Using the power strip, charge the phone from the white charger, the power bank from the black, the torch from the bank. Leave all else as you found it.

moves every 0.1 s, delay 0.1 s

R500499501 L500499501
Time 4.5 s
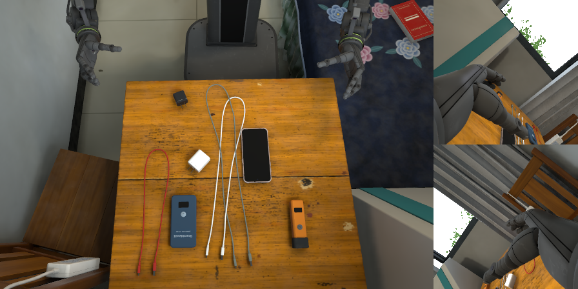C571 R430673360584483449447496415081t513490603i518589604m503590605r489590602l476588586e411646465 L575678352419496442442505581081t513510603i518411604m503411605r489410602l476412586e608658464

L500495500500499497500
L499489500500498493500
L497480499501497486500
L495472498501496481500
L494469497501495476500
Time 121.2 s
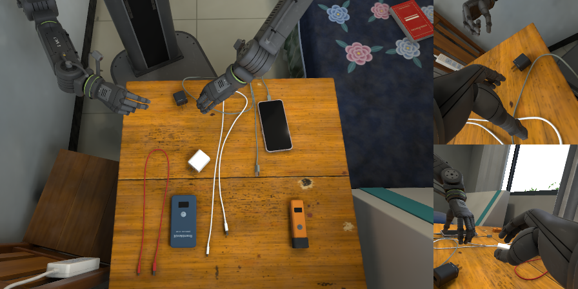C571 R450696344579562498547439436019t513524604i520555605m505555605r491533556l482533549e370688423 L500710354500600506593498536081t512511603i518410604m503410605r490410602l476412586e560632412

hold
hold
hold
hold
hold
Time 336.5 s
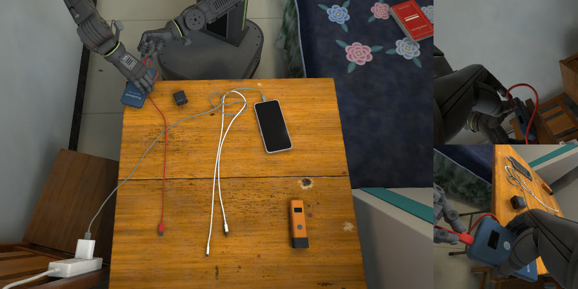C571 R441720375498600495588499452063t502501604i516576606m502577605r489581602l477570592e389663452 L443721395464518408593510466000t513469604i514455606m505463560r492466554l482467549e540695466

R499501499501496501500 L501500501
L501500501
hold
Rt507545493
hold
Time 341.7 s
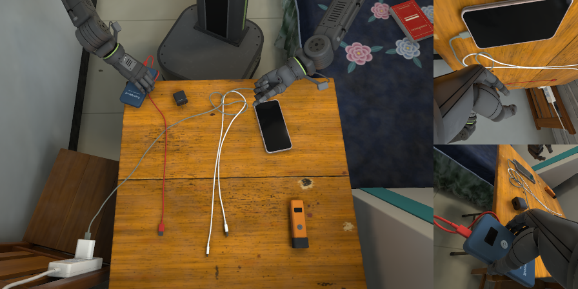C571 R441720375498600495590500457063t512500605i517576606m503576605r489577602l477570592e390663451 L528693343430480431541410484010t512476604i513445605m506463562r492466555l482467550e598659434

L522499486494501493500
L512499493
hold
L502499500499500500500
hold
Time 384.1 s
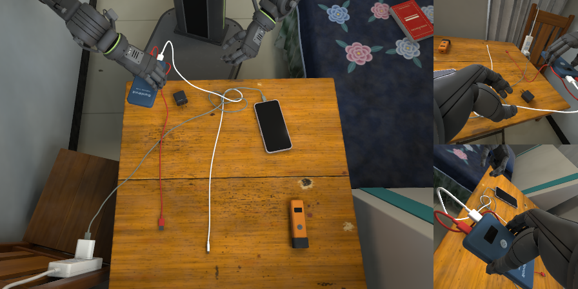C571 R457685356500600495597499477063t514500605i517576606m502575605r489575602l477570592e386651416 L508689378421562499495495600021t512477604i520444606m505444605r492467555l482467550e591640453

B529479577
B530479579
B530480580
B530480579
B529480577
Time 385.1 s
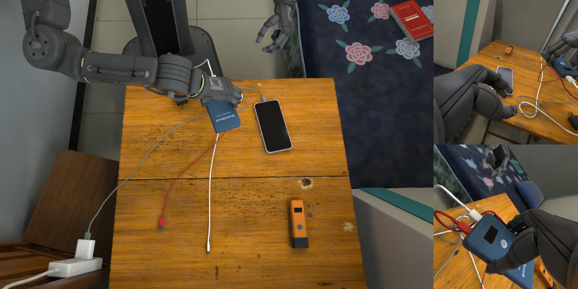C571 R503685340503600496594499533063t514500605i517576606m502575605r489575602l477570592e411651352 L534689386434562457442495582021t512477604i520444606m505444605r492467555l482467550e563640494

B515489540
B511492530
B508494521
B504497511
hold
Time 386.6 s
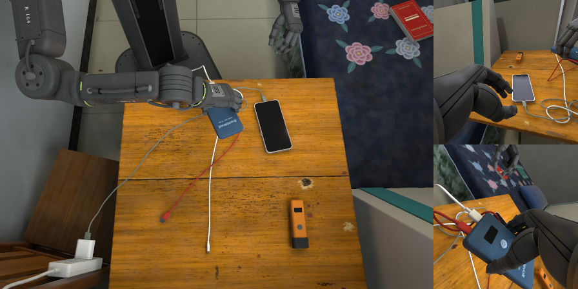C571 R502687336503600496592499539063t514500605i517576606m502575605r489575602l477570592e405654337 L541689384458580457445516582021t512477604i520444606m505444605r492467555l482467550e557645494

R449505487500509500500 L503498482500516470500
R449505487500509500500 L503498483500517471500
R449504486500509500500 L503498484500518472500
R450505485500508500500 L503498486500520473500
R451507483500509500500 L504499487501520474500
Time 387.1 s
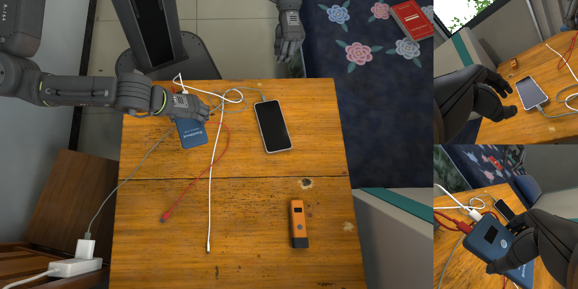C571 R480690330503600495597498525063t514500605i517576606m502575605r489575602l477570592e384654340 L544689375488592463479534592021t512477604i520444606m505444605r492467555l482467550e566642483

R454510479500509500500 L504499488501521474500
R458513475500509500500 L505499488501521474500
R463516469500509500500 L504499489500521474500
R467518465500509501500e483496507 L504499489500522475500
R470519463499509501500e489498505 L502499489499523476500
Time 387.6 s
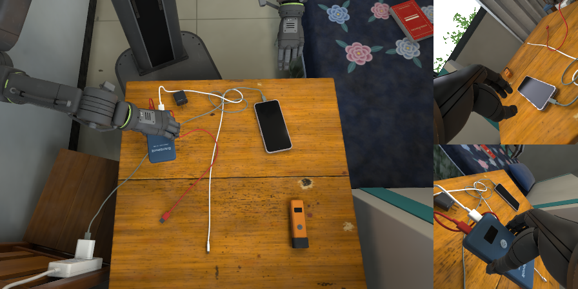C571 R462694321503600495599498513063t514500605i517576606m502575605r489575602l477570592e369652346 L546689370512593464518534592021t512477604i520444606m505444605r492467555l482467550e570637475

R472520462499509500500e493498503 L502500489498524476500
R473520461499509500500 L501500490496525478500
R474521461500508500500 L500500491495526479500
R478521460499507500500 L500500492495527480500
R482522459499506500500 L500500493494527481500
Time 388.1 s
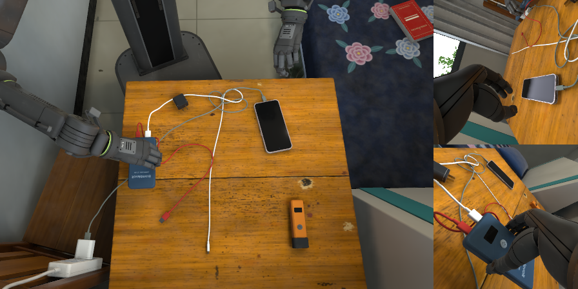C571 R450703305502600495600498501063t514500605i517576606m502575605r489575602l477570592e366652347 L547689365527585454557524579021t512477604i520444606m505444605r492467555l482467550e572638471

R487522459 L500500493494527481500
R492522460 L500500493494527481500
R496519464 L500500493494525483500
R498516468 L499500493495523485500
R499513474 L499499495495519487500
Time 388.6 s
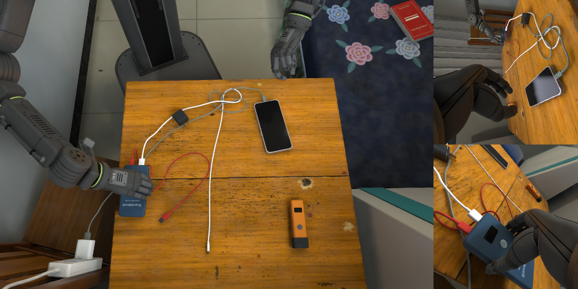C571 R445712289502600495600498496063t514500605i517576606m502575605r489575602l477570592e374656345 L548689361528573438586510550021t512477604i520444606m505444605r492467555l482467550e573636467

R499509481 L499499496496515490500
R499505488 L499499498498510494500
hold
hold
hold
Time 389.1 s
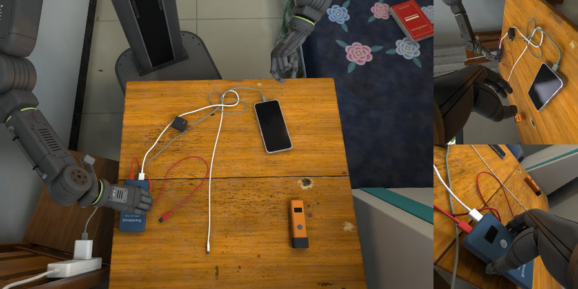C571 R445716281502600494600498496063t514500605i517576606m502575605r489575602l477570592e381657343 L547689359523567430595501532021t512477604i520444606m505444605r492467555l482467550e573637465

R500499501
hold
hold
hold
R501498501 L501499501
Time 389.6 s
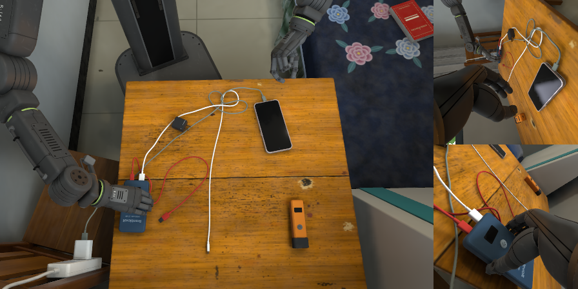C571 R445716281502600494600498496063t514500605i517576606m502575605r489575602l477570592e382657343 L547689359523567430595500532021t512477604i520444606m505444605r492467555l482467550e573637465

hold
hold
hold
hold
R500503496
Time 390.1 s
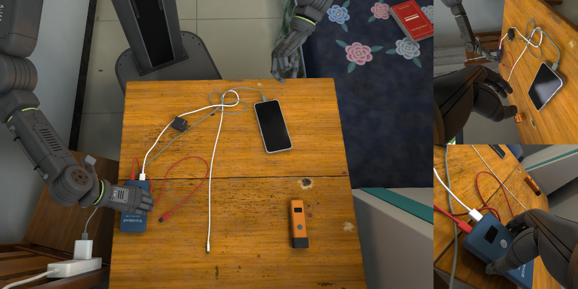C571 R445716281502600494600498496063t514500605i517576606m502575605r489575602l477570592e382657343 L548689359523567430595500532021t512477604i520444606m505444605r492467555l482467550e573637465

R500507493
R500510490
R501510490
hold
R500503497
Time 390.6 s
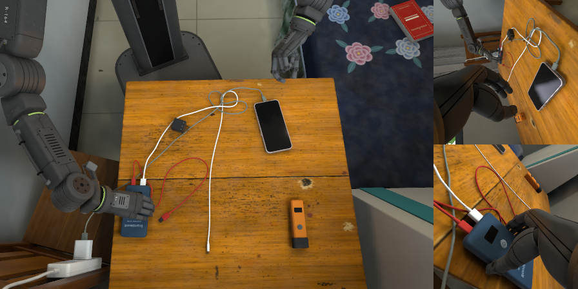C571 R446720278502600494600498496063t514500605i517576606m502575605r489575602l477570592e386658342 L548689359523567430595500532021t512477604i520444606m505444605r492467555l482467550e573637465

hold
hold
hold
Ri500474497
Rt501534498i500482500m501491499r500498501l500504500
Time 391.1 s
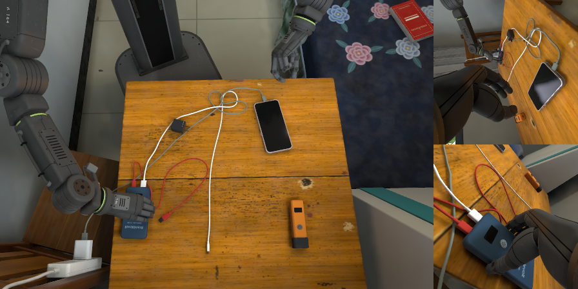C571 R446720277502600494600498496063t514500605i517576606m502575605r489575602l477570592e388658341 L548689359523567430595500532021t512477604i520444606m505444605r492467555l482467550e573637465

Rt499510502i500498502m501503501r500505501l500511498
Rt499494499i501507500m501510500r500508500l500513496
R500501501t499491498i501509499m501510499r500509499
Rt499490498i501509498m500508499r500507499l500505497
Rt499495499m500503500
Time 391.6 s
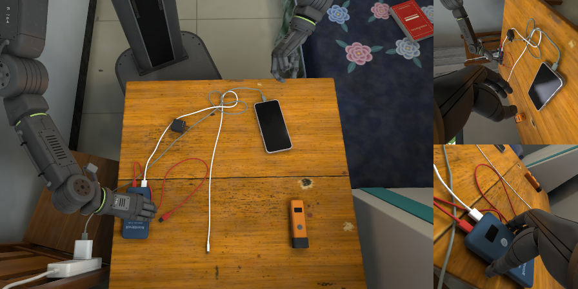C571 R446720277502600494600498496078t513494605i518585606m504585605r489585602l477581589e388658341 L548689359523567430595500532021t512477604i520444606m505444605r492467555l482467550e573637465

Rt500499500i500501500r500501500
Ri500499500
hold
Rt500501500
hold
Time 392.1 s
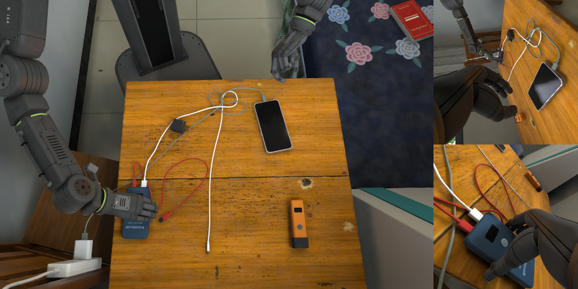C571 R446720277502600494600498496081t513492604i518586605m503587605r489587602l477583588e388658341 L548689359523567430595500532021t512477604i520444606m505444605r492467555l482467550e573637465

hold
hold
R499492501
R499485501
R499477501
R499474501
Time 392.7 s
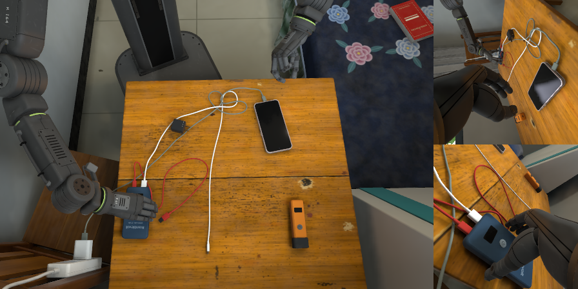C571 R446719277502600494600498496081t513493604i518586605m503587605r489587602l477583588e387658341 L548689359523567430595500532021t512477604i520444606m505444605r492467555l482467550e573637465

R499474501
R499478501
R499485501
hold
hold
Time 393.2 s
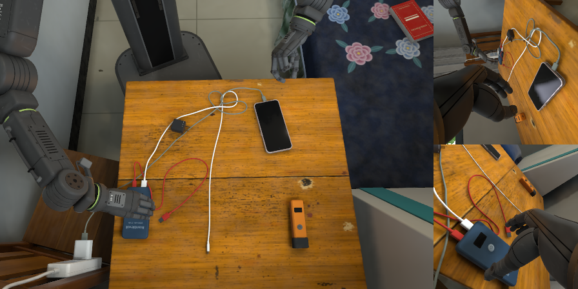C571 R445710277502600494600498496081t513493604i518586605m503587605r489587602l477584588e383655341 L548689359523567430595500532021t512477604i520444606m505444605r492467555l482467550e573637465

hold
hold
Rm500499500
Rt500499500i498501500m500486498r500493501l500501500
Rt500498500i497502500m500463487r501470496l501484504
Rt500498499i496502499m501455467r501453477l505458497
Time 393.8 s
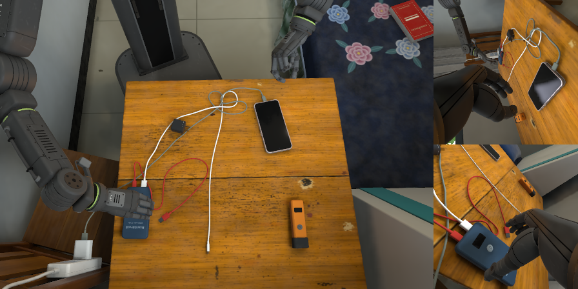C571 R445709277502600494600498496078t513492604i517588605m503577604r489582603l477584588e383654341 L548689359523567430595500532021t512477604i520444606m505444605r492467555l482467550e573637465

Rt500498499m502468462r502458457l506450474
Ri498502499m501487472r499478462l503468460
Rr501495478l501491468
Rt500499500r501500493l500501486
Rr500501497l501500497
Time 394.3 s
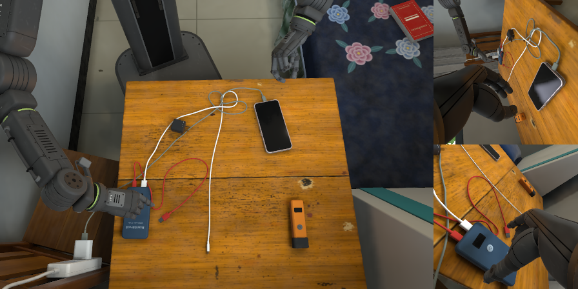C571 R445709277502600494600498496059t513490603i513587605m505537564r491533559l482532555e383654341 L548689359523567430595500532021t512477604i520444606m505444605r492467555l482467550e573637465

Rr500500498l500500498
hold
hold
R502500500498503501500t500504501i500496501 L490502498502497502500t500504501i500496500m500496500
R506501500496507503500t500509501i500490501e496497500 L480505494505494505500t500509501i500490500m500490500
R509502500492510504500t500512501i500488500 L467508489509490510500t500514500i500486500m500486500
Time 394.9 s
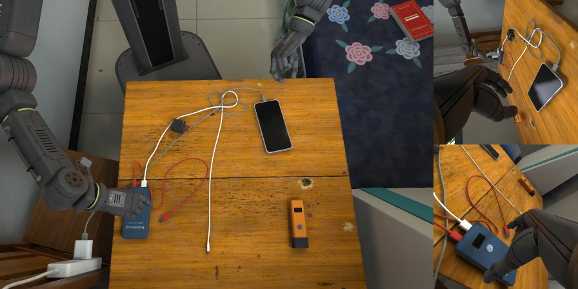C571 R446709277501600493600499494056t513492604i513584606m505536563r491534556l482533550e383654341 L546690359524568431594501533025t512479605i520442606m505442605r492467555l482467550e573637465

R512503499490513506500t500513500i500491499 L457510485513486513500t500514500i500487500m500487500
R516503499487516506500t500512500i500492499 L449511482515482516500
R518503499485518507500t500512500i500489500 L445512480516480517500m500496500
R520503500484519507500 L443513478517479518500
R520503500484519508500t501513499i501487499m500500498r500500499l501500499 L442513478517479518500
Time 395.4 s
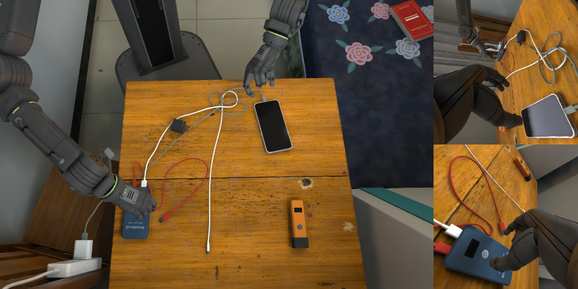C571 R451711276488597479596506474028t513511604i513566605m505536563r491534556l482533550e381654341 L528695353521584450584510553055t512495605i520427606m505427605r492467555l482467550e571650454

R521504500483520508500t500499500i500499500m500500499r501500500l501500500 L441514478518478519500
R521504499483520508500t500502500i499499500 L441515479518478519500
R521504498483521507500t500511498i500488498r500501500 L441515479518479519500
R521504498483521508500t503531490i504469488m500500498r500500498l500500498 L441515479518479519500
R520504498483521508500t500501500i500500501m500500501r499500500l500501500 L441515479517480518500
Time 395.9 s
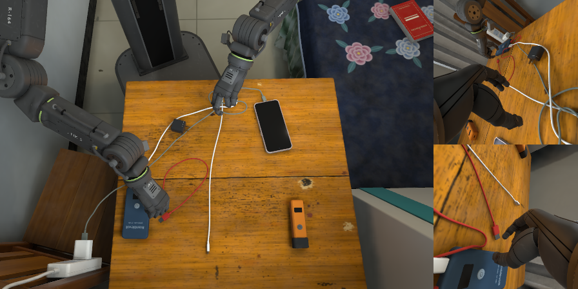C571 R459713275470588464585507447010t513522603i513554604m505536562r492534555l482533550e388657341 L504702345508597478562512578056t512495605i520427606m505427605r492467555l482467550e558670435

R519504498483520508500t499490502i498514503r500500501l500500501 L442516479517480518500
R518503498485518507500l500500501 L446515481516481517500
R516503499487516507500 L451513483514483515500
R512502499489513506500t500497501 L460511487512486513500
R509502500491510505500 L469508490509489510500
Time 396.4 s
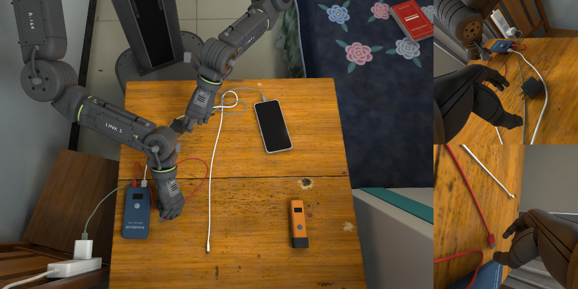C571 R465714274453577458569503428016t513519604i513560605m505536563r492534556l482533550e404663342 L484708338489599499539505592056t512495605i520427606m505427605r492467555l482467550e539681420

R506501500 L481505494
hold
R501499501
hold
hold
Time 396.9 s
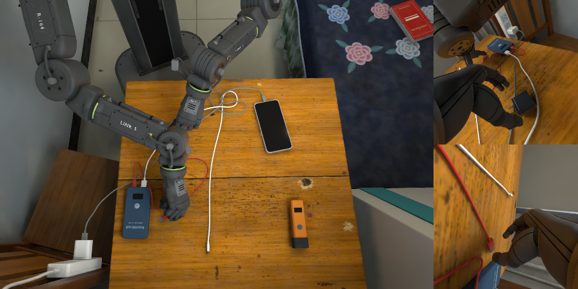C571 R467715273446572456563500422018t513518605i513561605m505536563r492534556l482533550e411664344 L476710335480598506529500596056t512495605i520427606m505427605r492467555l482467550e532683416

hold
R499501500497500498500t500505499i500498500 L494503502500499500500
R498503499495500496500t501515497i502488498m500500498r500500498l500500499 L490509504500498500500
R497506498492501493500t500505500i500497500m500500499r499500500l501500500 L488515504
R497509498491501492500t500497501i500501501l501500500 L490519504500498500500
R497513499492500494500i499505501m500500501r500500501 L494520503
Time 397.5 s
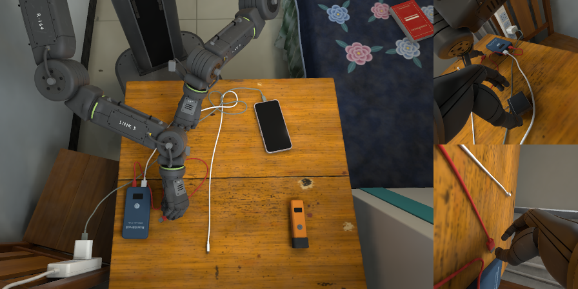C571 R467716273448572453562494422005t513527603i514554604m505536561r492534555l482533550e409665344 L473712336480598506528500596056t512495605i520427606m505427605r492467555l482467550e530684417

R498515499494500496500 L497519502
R499512500
L500507501
hold
hold
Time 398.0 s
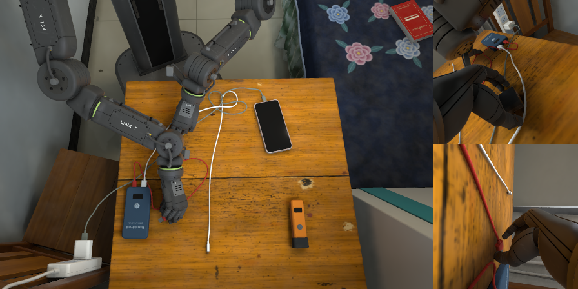C571 R466720272452571448561485422014t511521605i513558605m505536562r492534556l483533550e409668346 L472719337480598506527500596056t512495605i520427606m505427605r492467555l482467550e528686419

Rt503499500
hold
R499501500500500499500t504499500
hold
Rt505499500 L500499499
hold
Rt506499501
hold
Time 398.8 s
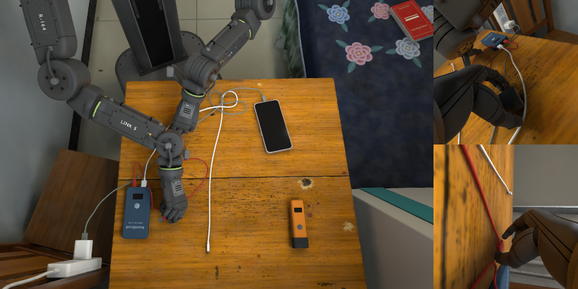C571 R466720272452571448561484422015t510520604i513559605m505536562r492534556l483533550e409668346 L472719337480598506527500596056t512495605i520427606m505427605r492467555l482467550e528686419

Rt507499501
hold
Rt508499500
Rt504505500i500495500 Lt501497500i500503500m500505500
Rt503505500
Rt502505500i500495500 Lm500505500
Rt502505500i500495500 Lt500497500i500503500m500505500
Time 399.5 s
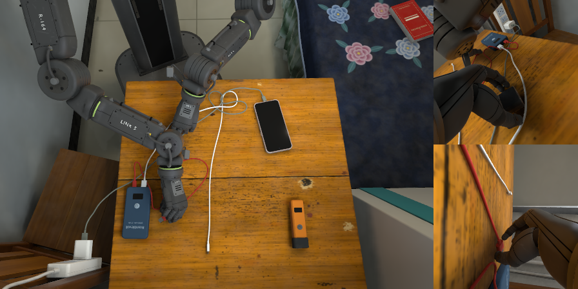C571 R466720272452571448561484422011t510522604i513555605m505536562r492534556l483533550e409668346 L472719336480598506527500596051t513493605i520429606m505430605r492467555l482467550e528686418

Rt503504500i500495500 Lt500497500i500503500m500505500
Rt503505500i500495500 Lt500497500i500504500m500505500
Rt503505500i501494500 Lt500496500i500505500m500505500
Rt503504499i501495498 Li500506500m500505500
Rt504511496i502488495m500500498r500500498l500500499 Lt500496500i500506500m500506500
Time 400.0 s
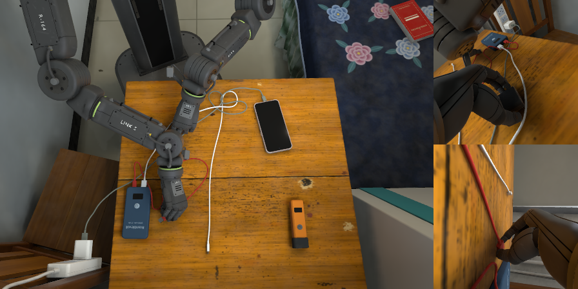C571 R466721272453571448561484422005t510525605i513550606m505536562r492534556l483533550e409668346 L472719336480598506527500596041t513489605i520434606m505438606r492467555l482467550e528686418

Rt505519493i503482491m500500497l500500498 Lt500495500i500507500m500506500
Rt505521492i504481491r500500497 Lt500499500i500507500m500501500
Rm500500497l501500498 Lt500500499
Rt506518494r500500498l501500498 Lt500490498i499504498m500505498
Rm500500497r500500498 Lt501480496i499507497m500509496r500500498l501500498
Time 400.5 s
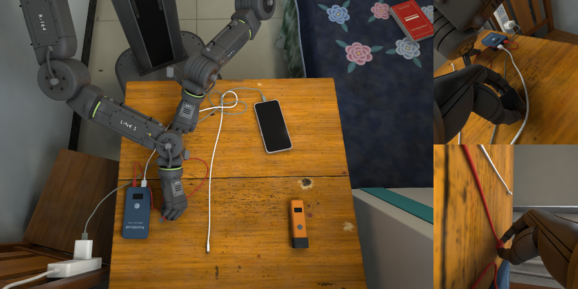C571 R466721272453571448561484422000t508529603i513547605m505536559r492534553l482533548e409668346 L472719336480598506527500596034t513488605i520442606m505441606r492467555l482467550e528686418

Rr500500498l500500498 Lt502475495i499510497m499511496
Lr500500497
Rm500500498r500500498l500500498 Ll500500498
Lt502478495i498511497m500511496r500500498
Lr500500498l500500498
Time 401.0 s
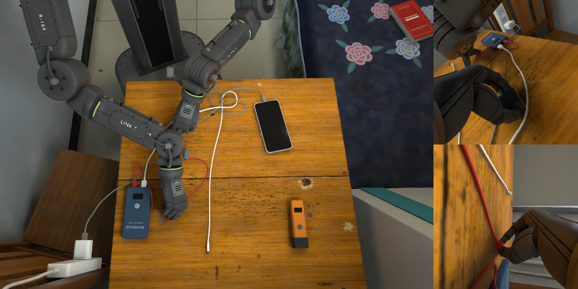C571 R466720272453571448561484422000t508531603i514546604m505536556r492534550l482533545e409668346 L472719336480598506527500596031t513485605i520442605m505442605r492467552l482467547e528686418

Rm500501498r500501498l500501499
Lr500500498l501499498
hold
Rt505512496i503487495
Rt502504499i501495499 Lr500499498l500500498
Rt500499500i499500500m500500501
Rt500498500i498501499
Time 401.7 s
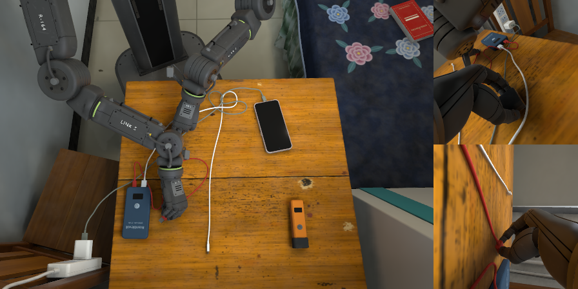C571 R466720272453571448561484422000t508531603i515547605m505538553r492534548l482534544e409668346 L472719336480598506527500596031t513486605i519442605m505443605r492467549l483466544e528686418

Rt501497500i499501499
R499500501t502497500i500502499 Lr499499500l500499500
Rt503493501i500506500m500499501r500500502l500500501
Rt505491502i499508501m500498503r500500503l500498502
Rt506490502m500500503r500499503l500499504
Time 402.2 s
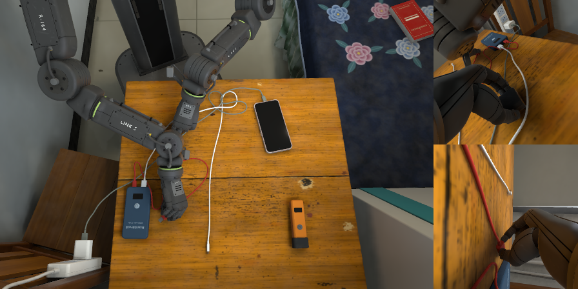C571 R466721272453571448561484422004t507527602i513551604m505537555r492534548l482534544e409668346 L472719336480598506527500596031t513486605i519442605m505443605r491465548l482465543e528686418

Rt507492502m500500502r500499505 Lr500499499
Rt507494501m500500502l500500502
Rt507494501m500500502r499501503l500500501
Rt507495501r499501502l500500502
Rt508495501m500500502
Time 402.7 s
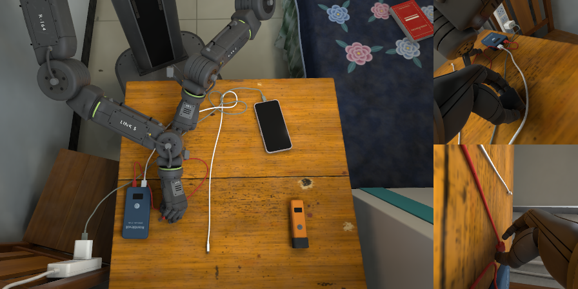C571 R466720272453571448561484423014t510520604i512558605m505536558r492533554l482533548e409668346 L472719336480598506527500596031t513486605i519442605m505443605r491464547l482465543e528686418

Rm500500502r500500501
Rt508495502m500500502
Rt509495502m500500502
hold
Rt509495501
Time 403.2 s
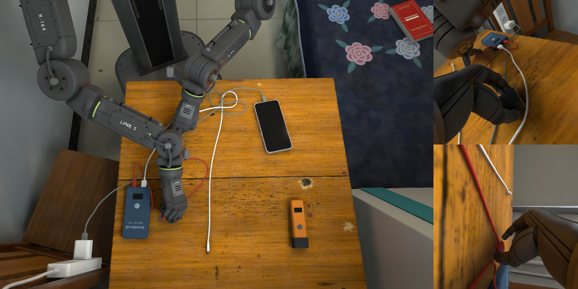C571 R466720272452571448561484423014t511520605i512558605m505536561r491534556l482533549e409668346 L472719336480598506527500596031t513486605i519442605m505443605r491464547l482465543e528686418

hold
Rt510495500
hold
R499497501
R500490501502500499500
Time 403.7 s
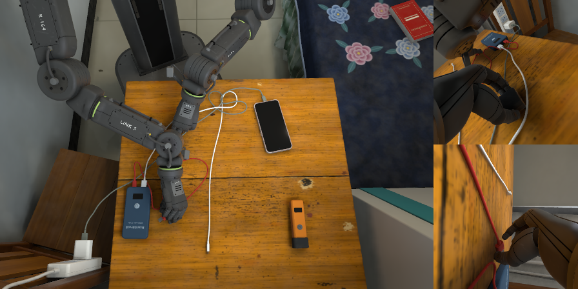C571 R466720272452571448561484423014t511520605i512558605m505536562r491534556l482533549e409668346 L472719336480598506527500596031t513486605i519442605m505443605r491464547l482465543e528686418

R499486501505499497500t510496501
R499486500509499496500
R497488500513498494500t498502500
R497491500516498493500t493504499e489488492
R497492500516497492500t492504499e489487491
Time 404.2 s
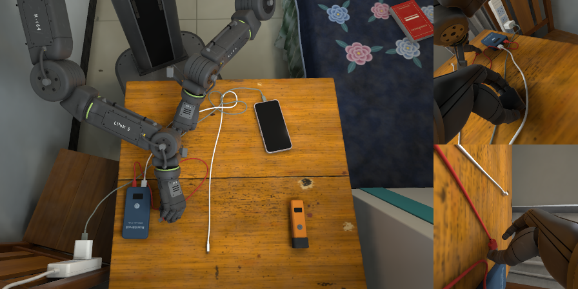C571 R466717272456577454562489422018t521516605i512558605m505536562r491534556l482533549e406666345 L472719336480598506527500596031t513486605i519442605m505443605r491464547l482465543e528686418

R498492499515498493500e492488493
R498493500513498494500
R498495500510498495500
R499496500507499496500
hold
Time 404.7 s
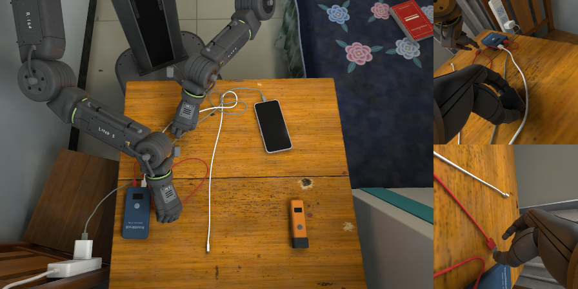C571 R465715272464588468563498423014t513520604i512558605m505536562r491534556l482533549e402662342 L472719336480598506527500596031t513486605i519442605m505443605r491464547l482465543e528686419

R500498501502500499500
hold
R500499501
hold
Ri500501500
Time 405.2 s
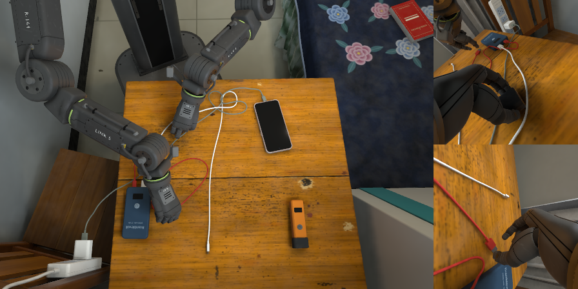C571 R465714272467590472564500423014t513520604i512558605m505536562r491534556l482533549e402662342 L472719336480598506527500596031t513486605i519442605m505443605r491464547l482465543e528686418

Rt500496501i500506501m500501505
Rt499487502i500516502m499505521
Rt500477500i505524500m498524537
Rt500475498i506523498m498547536
Rt500482497i506515497m500546521
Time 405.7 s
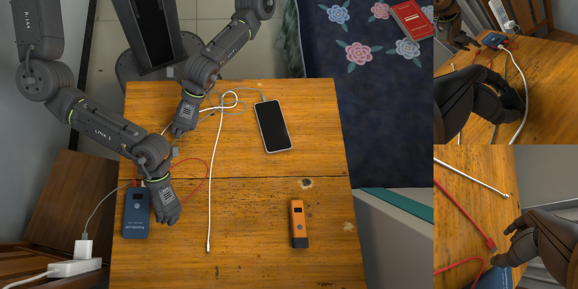C571 R465714272466590472564500423037t512508606i513574607m504542585r491534556l482533549e402662342 L472719336480598506527500596031t513486605i519442605m505443605r491464547l482465543e528686418

Rt500490498i504507498m503528505
Rm502513499
hold
Rt500507501i500494501m500496500
Rt500512501i500488501m500489500
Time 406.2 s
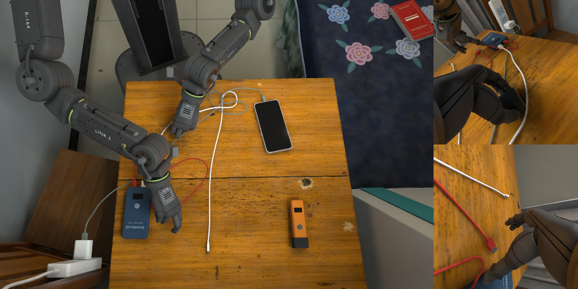C571 R465714272466590472564500423081t512489603i520589604m505589605r491534556l482533549e402662342 L472719336480598506527500596031t513486605i519442605m505443605r491464547l482465543e528686418

Rt500513501i500486501m500487500
Rt500512500i500488500m500488500
Rt500512500i500489500m500488500
Rt500513500i500489500m500488500
Rt500512500i500489500m500488500
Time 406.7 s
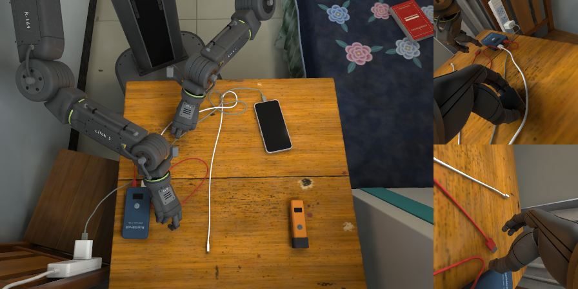C571 R465714272466590472564500423051t513507605i520570605m505572605r491534556l482533549e402662342 L472719336480598506527500596031t513486605i519442605m505443605r491464547l482465543e528686418

Rt500503500i500499500m500499500
Rt501510498i499495499m500496499r500500498l501500499
Rt500502500i500497500m500497500r500499500l501500501
Rt500503499i500496499r501500500l500500501
Rt501510498i500493499m500494499r500500498l500500499
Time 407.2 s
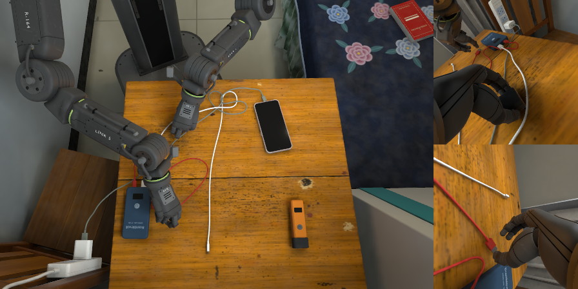C571 R465714272466590472564500423027t513521604i520560605m505561605r492534555l482533549e402662342 L472719336480598506527500596031t513486605i519442605m505443605r491464547l482465543e528686418

Rt500501500i500499500m500499500r500501500l500500501
Rt500507499i500496500m500496499r500500499l500500499
Rt499494502i500503501m500502501r500500502l500500501
Rr500500501
Rt500494501
hold
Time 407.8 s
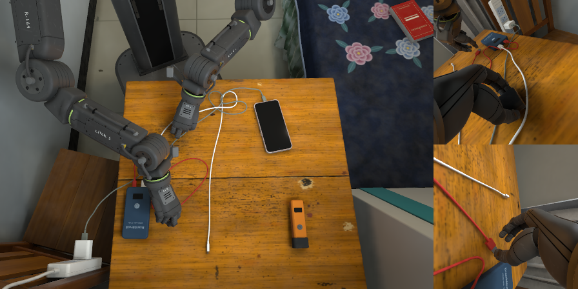C571 R465714272466590472564500423023t513522604i520557605m505558605r492534555l482533550e402662342 L472719336480598506527500596031t513486605i519442605m505443605r491464547l482465543e528686418

Ri500501500
R499500501500500498500
R499501501501500494500
R499503501501499490500
R499504500502499485500
